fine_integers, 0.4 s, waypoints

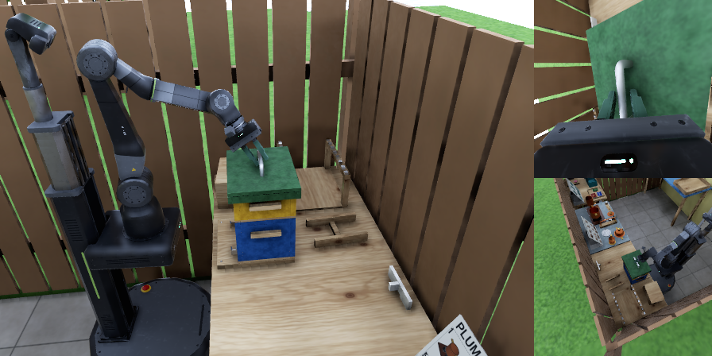R 497 -38 348, 54 -18 -82, -84 -4 -54, 26. Base. Camera 483 -1147 948, 3 85 -52, 100 -5 -3
49672,-3816,34755,-19446,19688,-7627,2568,0,0,0

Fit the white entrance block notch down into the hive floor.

47786,-3287,38504,-19441,19683,-7649,2568,-4,15,0
